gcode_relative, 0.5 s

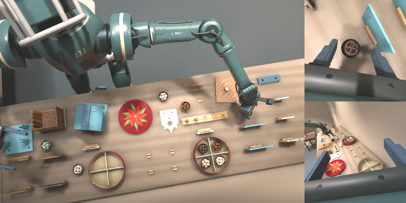R 448 -177 371, 27 96 -9, 96 -27 1, 110. L 318 794 84, 29 40 -87, 81 -58 0, 69. Base. Camera 465 300 1182, -20 1 -98, 6 100 0

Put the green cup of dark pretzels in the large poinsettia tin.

T2 G91 G1 X-2.1 Y5.4 Z-47.7 A-0.1 B0.0 C0.0 S63.4
